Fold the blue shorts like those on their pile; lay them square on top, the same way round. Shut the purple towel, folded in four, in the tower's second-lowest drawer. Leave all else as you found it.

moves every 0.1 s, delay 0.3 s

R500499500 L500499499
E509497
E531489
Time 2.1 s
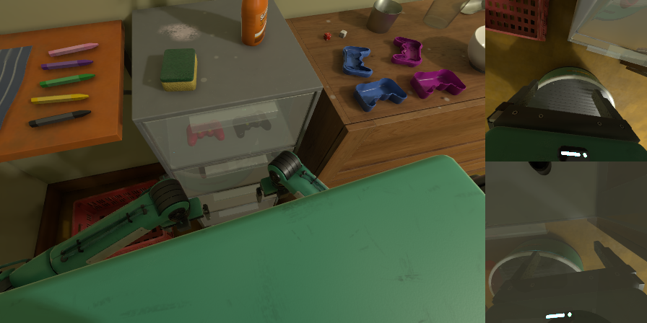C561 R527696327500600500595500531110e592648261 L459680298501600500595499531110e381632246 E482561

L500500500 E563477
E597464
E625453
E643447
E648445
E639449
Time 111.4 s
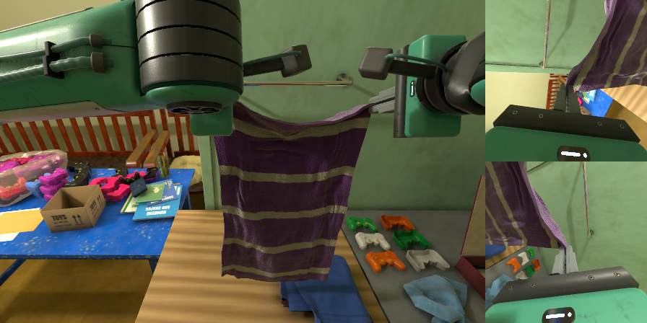C529 R553525349500541591500409541003e635546301 L490525348499541591500591459003e401518315 E500529

hold
hold
hold
hold
hold
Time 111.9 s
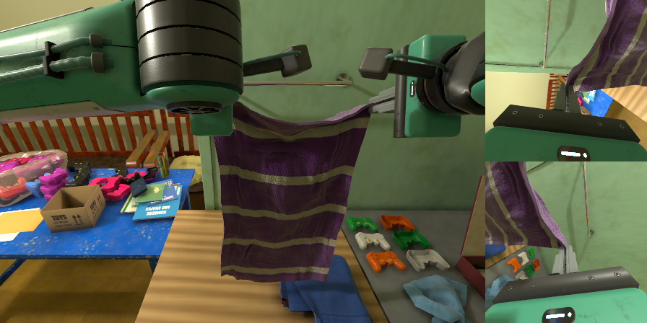C529 R553525349500541591500409541003e635546301 L490525348499541591500591459003e401518315 E500529

hold
hold
hold
hold
hold
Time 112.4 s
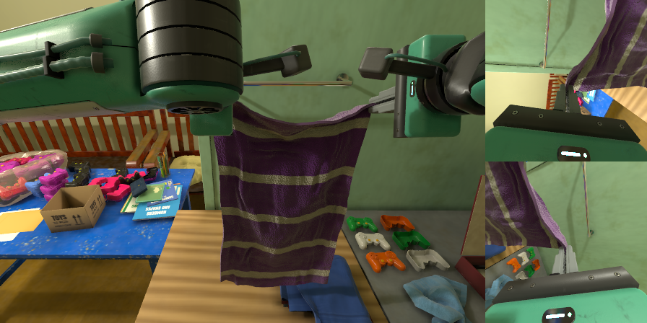C529 R553525349500541591500409541003e635546301 L490525348499541591500591459003e401518315 E500529

hold
hold
hold
hold
hold
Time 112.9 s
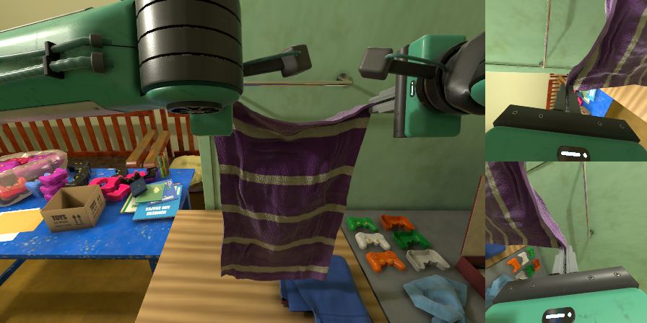C529 R553525349500541591500409541003e635546301 L490525348499541591500591459003e401518315 E500529

hold
hold
hold
hold
hold
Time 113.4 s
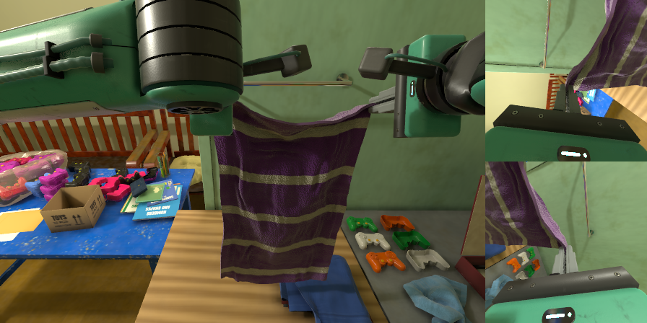C529 R553525349500541591500409541003e635546301 L490525348499541591500591459003e401518315 E500529

hold
hold
hold
hold
hold
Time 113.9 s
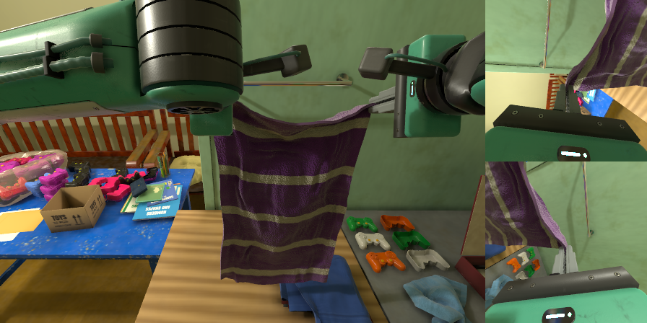C529 R553525349500541591500409541003e635546301 L490525348499541591500591459003e401518315 E500529

hold
E501504
E505524
E511551
E516573
E517575
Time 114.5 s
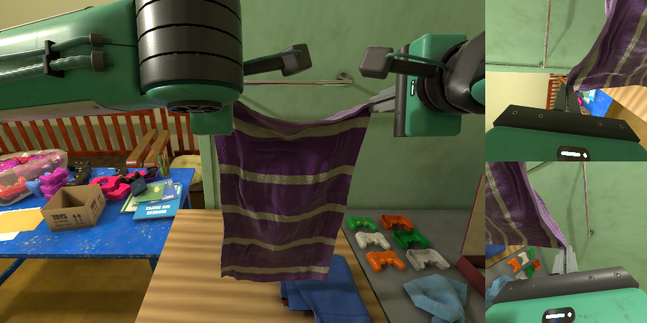C529 R553525349500541591500409541003e635546301 L491525348499541591500591459003e401517316 E500529

E513555
hold
hold
hold
hold
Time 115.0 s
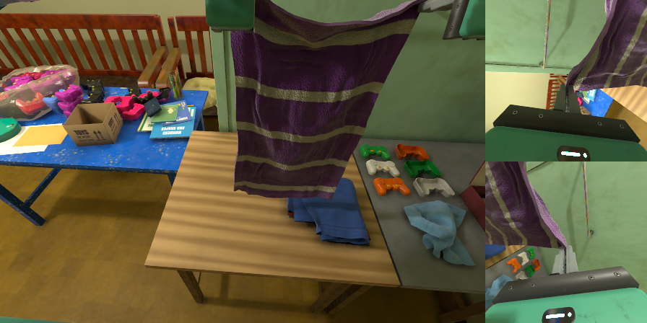C548 R562519348506541591503409541003e640540294 L499519352506541591497591459003e407512326 E504548

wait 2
R488500498498500500500e494491505 L487500498499501500500e482494490
R476500498497500500500e487480510 L474500498497501500500e465488479
R469500497496500500500e484475511 L465501497496501499500e459491476
R469502496496500500500e484475509 L466503496496501499500e464502482
R473504497496500500500e486477506 L471504497496501500500e469509489
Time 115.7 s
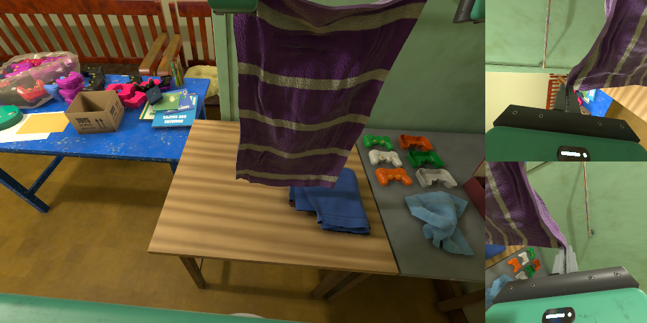C549 R559519347506543590503410543003e637536295 L496519352507542591496591458003e400509322 E505549

R476505498496500501500e486477505 L474505498496501500500e472513491
R478506498496500501500e486478504 L475506498496501500500e472515491
R477506497496499500500e486479503 L475507497496501500500e474515490
R477506496496499500500e486479502 L476507497496501500500
R479507496496500501500e486480502 L477507497496501499500
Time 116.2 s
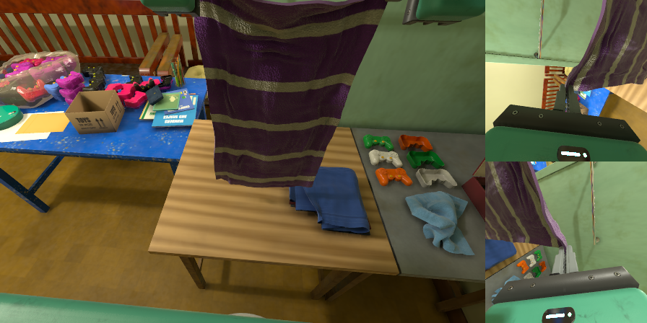C549 R546521347507549587504413548003e630523299 L481521351509548587497588452003e384512314 E505549

R480509496496500501500e486486505 L479508497496501499500
R482509497496500500500e486487504 L481508497496501500500
R483509497496500500500e487486502 L483509497496501500500
R484508496496500501500e488489504 L484509496496501500500
R485510495495500501500e488495508 L484510495496501500500
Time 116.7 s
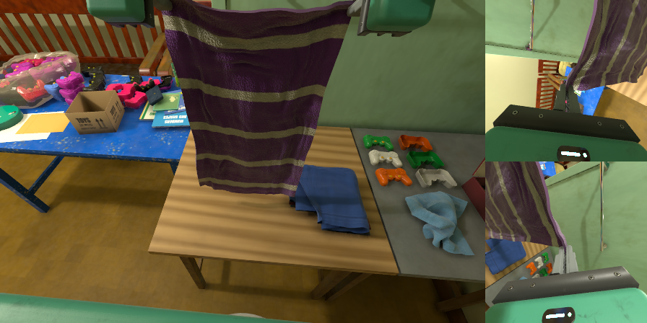C549 R536525346506554584504416554003e624515300 L471525350511554584497584446003e375518310 E505549

R486512495495500500500 L485511495495501500500
R486514496495500500500 L485514496495501500500
R486516496494500501500 L486516496494501499500
R487517495494500501500 L486517495494501499500
R488518495495499500500 L488518495495501500500
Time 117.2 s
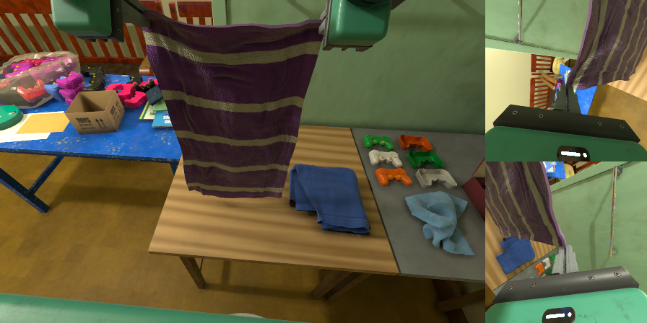C549 R528531344506560580504420560003e617509303 L462531349513560579495580440003e366524304 E505549

R490519495496499500500 L490519495496501500500
R492520496496500501500 L492519496496501500500e491517495
R494519497497500501500 L494519497496500500500
R497519499497500500500 L496519499
R500518503 L499518503499500500500
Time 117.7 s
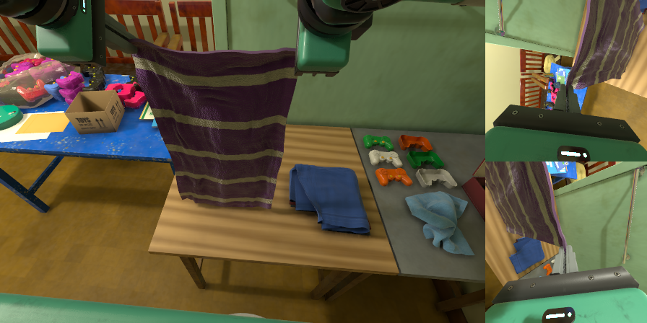C549 R520541342505567574504426567003e610512309 L455541347515567573495574433003e358534298 E505549

R501517508 L501517508
R502516516 L503516516
R503516522 L503516523500499501500
R504517525e504513504 L503517526
R504518526 L503517525500499501500
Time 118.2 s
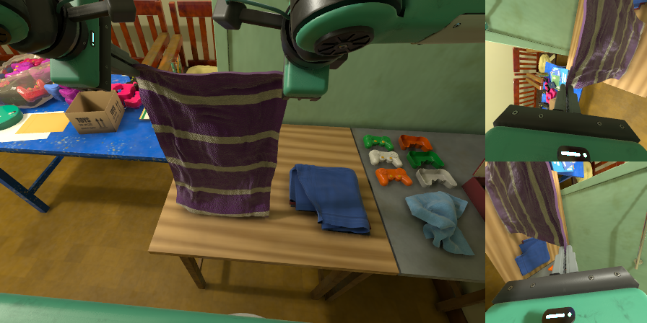C549 R519551345505570571504428570003e609518313 L453551350515569571495572431003e357539298 E505549

R503518523 L503518523500499501500
R503518521 L502518521
R503519520 L502518521500499501500
R503518521 L502518521
R503519521 L503519520500499501500e505506508
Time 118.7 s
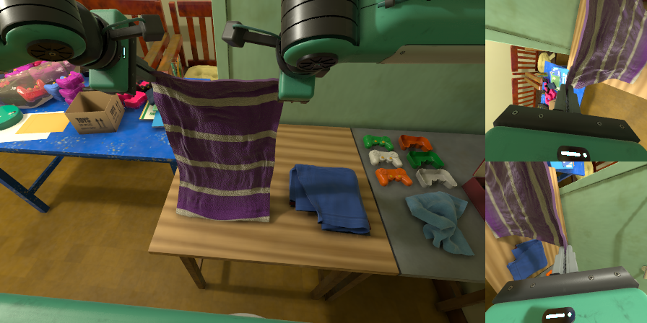C549 R520561358505570571504429570003e610525315 L454561363513570570495571430003e359544303 E505549

R503519521e499522507 L503519520
R503520520499500501500e500521506 L503519520
R503520521 L502520521499499501500
R503520521499500500500 L502520521
R503520520499500500500 L502520521499499501500
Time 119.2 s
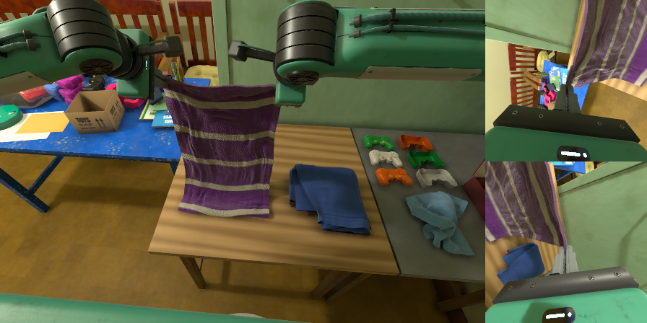C549 R521570369505570571504429570003e611532317 L455570373511570571495571430003e361547306 E505549

R503520521 L502520521499500501500
R503521521499500500500 L502521520499500501500
R502521521498500500500 L503521521499499501500
R502521521 L502521521498499501500
R503522521499500500500 L502521521498499501500
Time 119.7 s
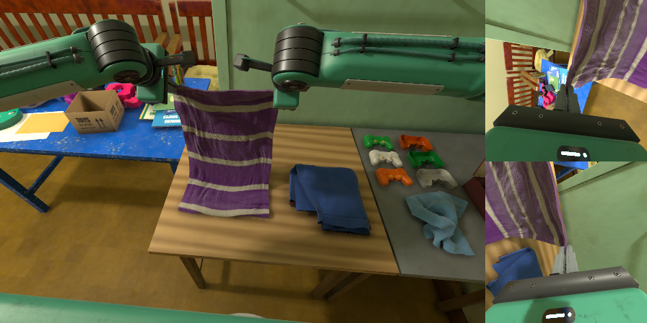C549 R522581380505571570505430571003e610540320 L456581385510571569495570429003e365552310 E505549

R503522521499500501500 L502522521
R503522521498500501500e493512505 L503522521499499501500e512506511
R503522521498500500500e492510505 L502522521498499501500
R503523521498500500500 L502522521498499501500
R503524521 L502523521498500501500
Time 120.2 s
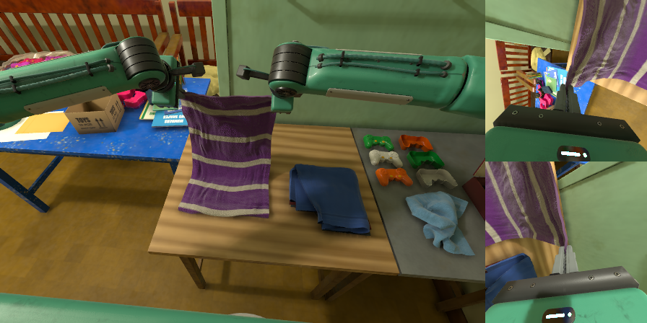C549 R522594393505574568505432573003e607548322 L457594398507574567495568427003e371557317 E505549

R503523521498500501500 L503523521498500501500
R502522519 L502522519498499501500
R501513512499500500500 L502514512
R501504504
hold
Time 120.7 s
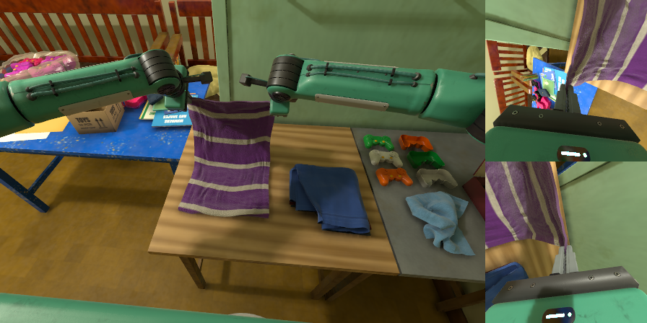C549 R523606404505576565505435576003e604553324 L457606408506576565494565424003e376561321 E505549

R501498497
hold
hold
R501500500 L501499500
R502500500 L502499501
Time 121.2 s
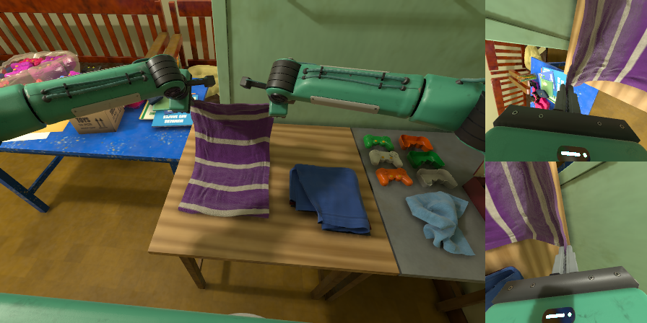C549 R523609407505576565505435576003e602556325 L458609412505576564494565424003e379562323 E505549

hold
R502499499 L502499499
hold
R501499499
hold
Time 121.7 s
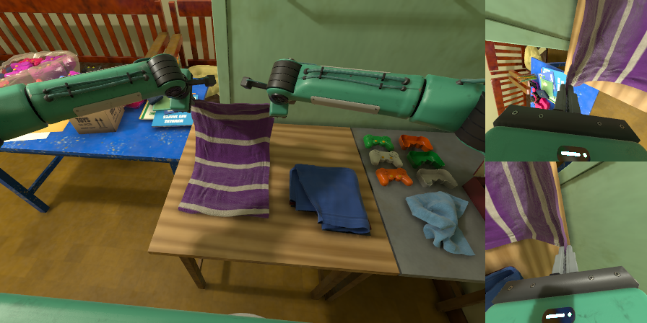C549 R524610407505576564505435576003e602556325 L458610412505576564494564424003e379562323 E505549

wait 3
R501500508 L501500508
R502502517 L501502517501500500500
R502503521501500500500 L502504521
R502503520 L502503520501500500500
R502503518e489502504 L502502518501500500500e514500509
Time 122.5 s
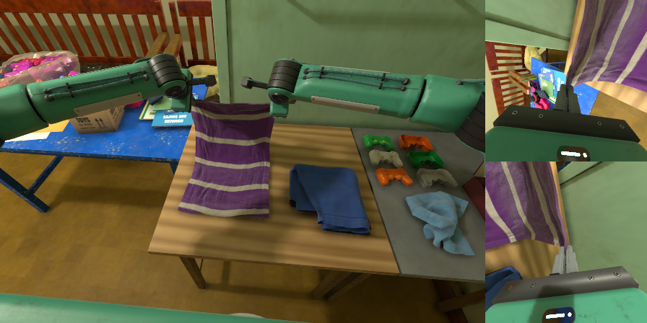C549 R524610409505576564505435576003e602556325 L458610414505576564494565424003e380563324 E505549

R502503517501500500500 L502502517
R502502516502500500500 L502502516501500500500
R502503516 L501503516
R502503516501500500500 L501503516501500500500
R502503515501500500500 L501503515502500500500
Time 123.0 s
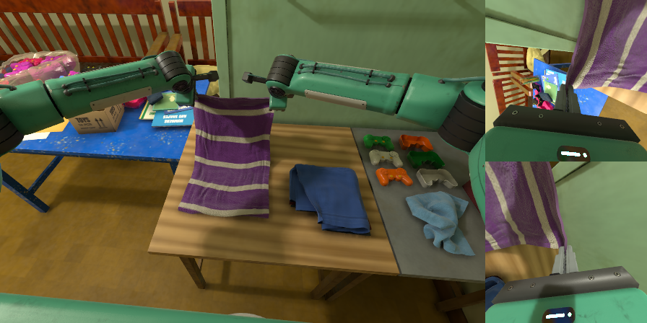C549 R525612421505575566505434575003e596558327 L459612425505575565494566425003e387564328 E505549

R502503514 L501503514
R501503513502500500500 L501503513501500500500
R502504512 L501503512
R502504511 L502503511501500500500
R501501507 L501501506
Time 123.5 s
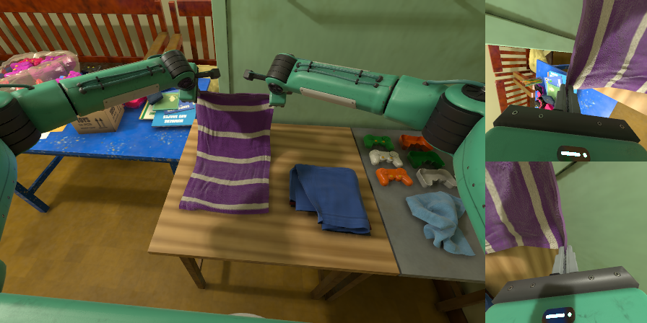C549 R525614428505574567505433574003e592560328 L459614433505574567494567426003e391565330 E505549

hold
R501498498 L500498498
hold
L501499499
hold
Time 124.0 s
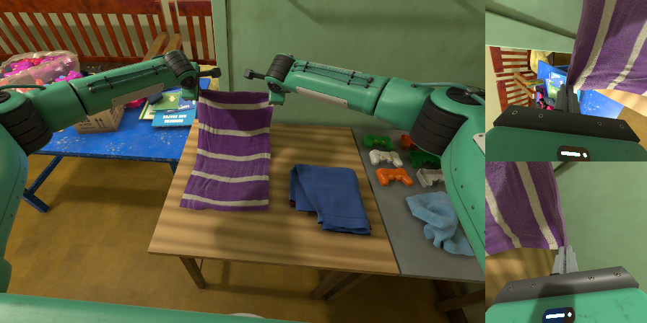C549 R525616433505573568505432573003e588562329 L460616438505573568495568427003e394566331 E505549

hold
hold
hold
hold
hold
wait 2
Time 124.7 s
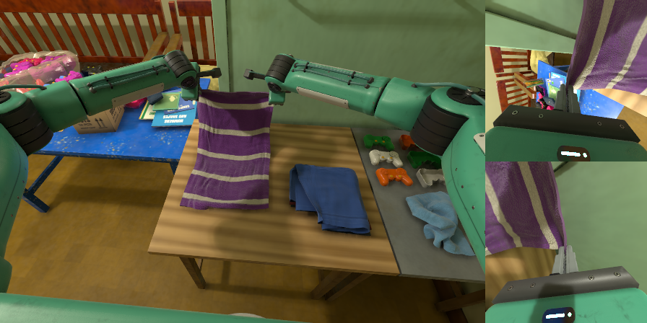C549 R525616433505573568505432573003e588562329 L460616438505573568495568427003e394567331 E505549

R501498497 L500498497
R500494489 L500493489
R499489479e511493497 L499489479
R498487473499500500500e512490496 L499487474499500500500e487493494
R499489473e511492496 L499489473e489492495
R498491474 L499491474
R499496474498500500500 L498496474499500500500
R498496474 L499495475498500500500
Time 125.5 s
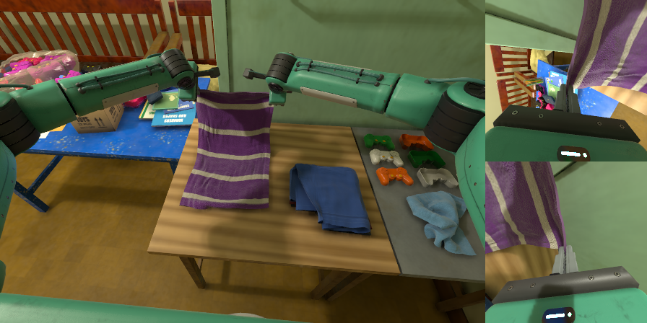C549 R525612426505573568505432573003e593558328 L459612431505573568495568427003e389565329 E505549

R499496474 L499495474
R499497474 L499496473
R499498474499500500500 L499498474
R498499473e507498497 L499499474
R498499474e506495497 L499499474
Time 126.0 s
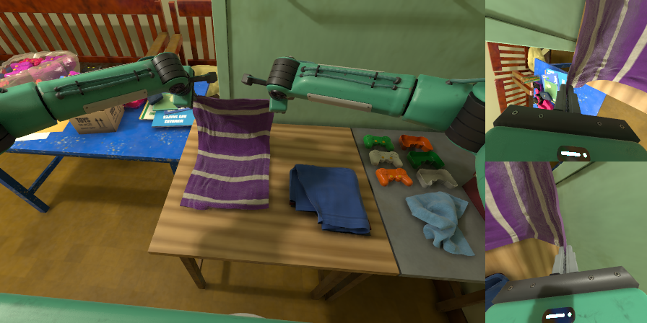C549 R524610412505574567505433574003e601557325 L458610417505575566495567426003e380563323 E505549

R499501474 L498501473e491500493
R498504473 L498504473e491498493
R498506472 L499505473e492500493
R499511471 L499511472e491506492
R499514472 L498514472
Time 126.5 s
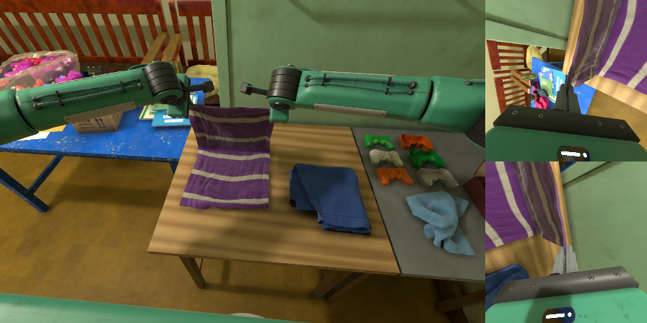C549 R523610400505575566505434575003e605554324 L457610405505575566495566425003e375563320 E505549

R498517472 L498516472
R498518473 L499518473
R498519473 L499519473
R498520473 L499520473
R499520474 L498520474
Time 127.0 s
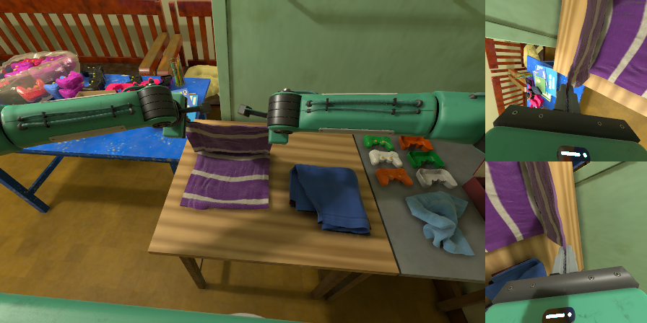C549 R522616386505575566505434575003e608558322 L456616391505575566495566425003e369565315 E505549

R499520475 L498520475
R499519476499501500500 L499519476
R499520477 L499519477
R499519478 L499519478
R499520478 L499520478499500501500e498509496
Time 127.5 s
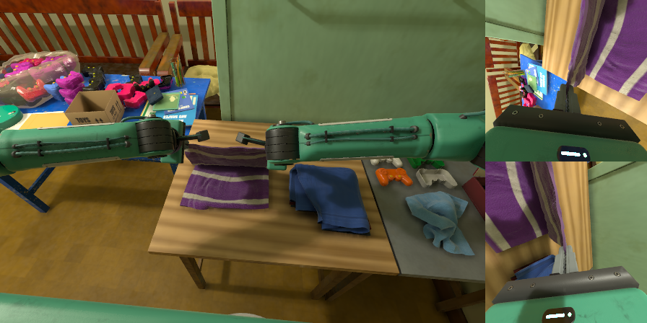C549 R521628372504575566505434575003e609566321 L455628377505575566495566425003e365572309 E505549

R499521478 L499521479e499508497
R499522479 L499521479e499509496
R499521480 L498521480500500500500e499510495
R499521481 L499521481
R499520483 L499520482
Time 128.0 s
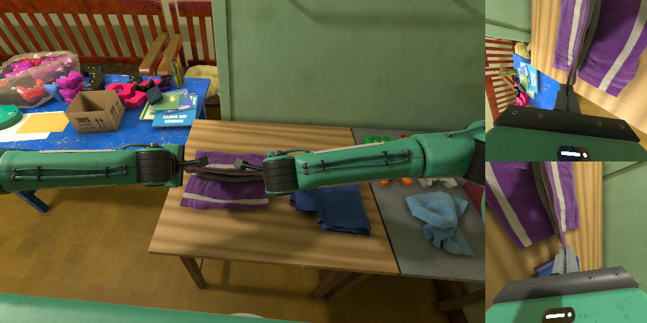C549 R521638362505575566506434575003e609572321 L455637367505575566494566425003e364576307 E505549

R500518485500500499500 L499518485
R500517486e496510500 L499517487
R499515488e496508500 L499515488
R500514489 L500513489
R500512491 L500511491
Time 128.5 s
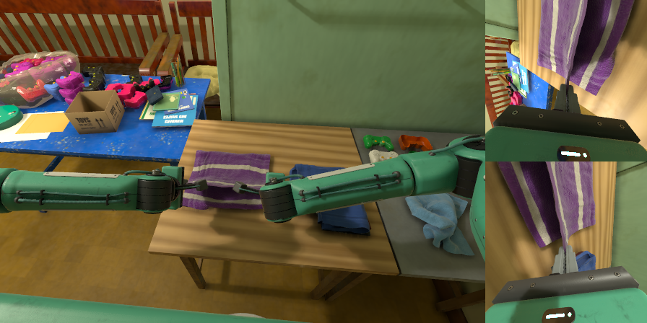C549 R520649353505575566506434575003e607581320 L454648358505575566495566425003e363582304 E505549

R501511492 L500512492
R500510493 L500510494
R500509494 L500508494
L500504496
R501501499
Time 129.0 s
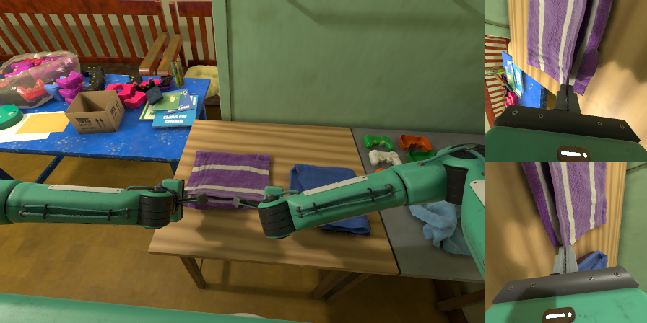C549 R520656348505575566505434575003e605585319 L454656353505575566495566425003e363586303 E505549

hold
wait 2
L501500499
R500501497 L501501498
R500502496 L500502497
R500503496 L500503496
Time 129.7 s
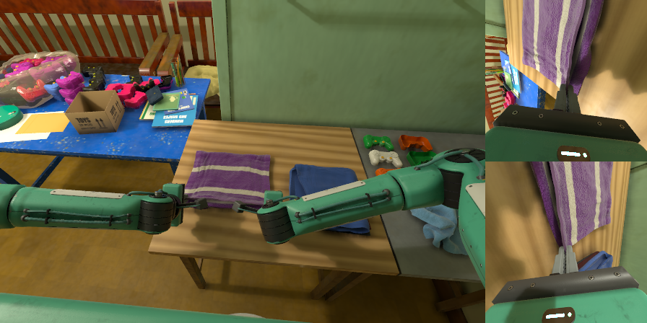C549 R520659347505575566505434575003e605587319 L453658352505575566495566425003e363587302 E505549

R501503496 L500503496
R501502497 L500502497
hold
hold
hold
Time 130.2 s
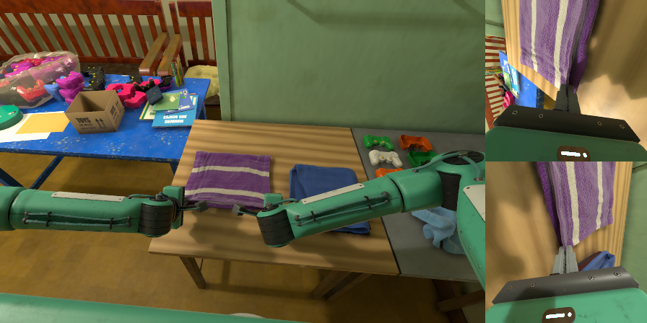C549 R520660346505575566505434575003e605589319 L453660350505575566495566425003e363588302 E505549

R501499499500500500511 L501499499500500500511
L501498499
hold
R500499499
R500498499500500500508 L500498499500500500508
hold
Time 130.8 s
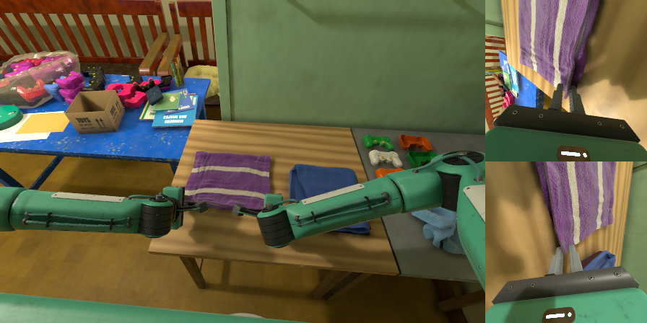C549 R520660346505575566505434575014e605589319 L453660350505575566495566425014e363588302 E505549

R500496497500500500505 L501496497500500500504
R500494495 L501494495
R500490492499500501500 L500490492500500501503
R499488488 L500487488499500501500
R499485485498500500503e500493503 L500485485498500500500
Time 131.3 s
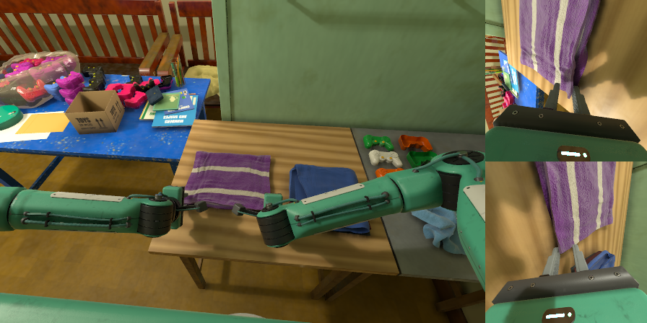C549 R520660345505575566505434575027e605588319 L453659350505575566495566425026e363588301 E505549

R498483482497500500500e498492504 L500483482497500500500e496491499
R498485485 L500485485e497492500
Le499495501
R501498498
hold
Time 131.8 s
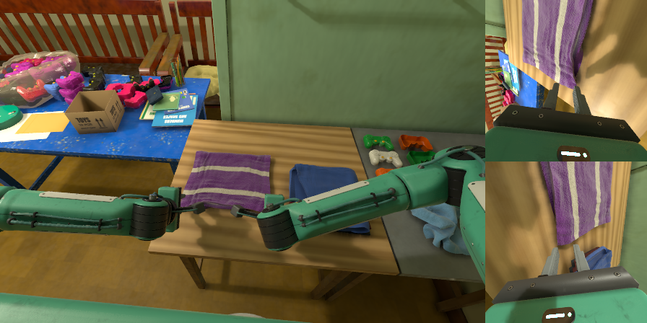C549 R519653339505577563506436577030e605585320 L453653344505577563494564423029e361585300 E505549

L501499499
R499497498498502500503 L502497503498503500504
R497493496496507501500 L504493512495507501500
R495491495494511501505 L506490519494511501503
R494491494493512502500 L508490520493512501500
